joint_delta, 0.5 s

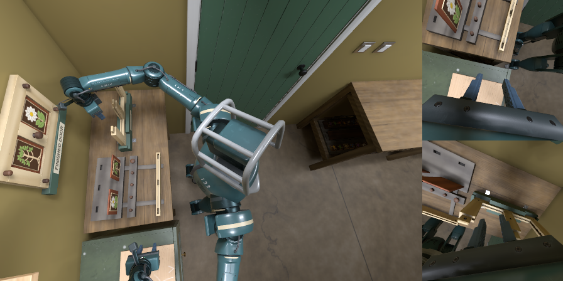R joints 103 42 -92 64 -83 104 -11, 554 -331 281, -6 1 -100, 55 -84 -4, 30. L joints 107 77 -103 119 -69 78 -50, 370 269 214, -1 -35 -94, -100 1 1, 44. Torso joints 443. Base. Camera 208 142 1132, -17 -32 -93, -98 14 13

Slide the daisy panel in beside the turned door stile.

R462395530551509440475500 L500500500500500500499500
